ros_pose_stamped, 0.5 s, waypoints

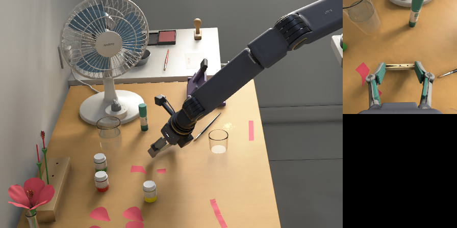R 681 150 22, 42 -43 -80, -71 -70 0, 71. Camera 555 1473 948, 6 -85 -52, -100 -3 -6
pose: {position: {x: 0.6808, y: 0.1499, z: 0.0224}, orientation: {x: 0.874, y: -0.367, z: 0.293, w: 0.122}}
gripper: {position: 0.0708}

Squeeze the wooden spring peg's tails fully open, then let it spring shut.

pose: {position: {x: 0.6821, y: 0.1499, z: 0.0167}, orientation: {x: 0.853, y: -0.381, z: 0.325, w: 0.147}}
gripper: {position: 0.0870}
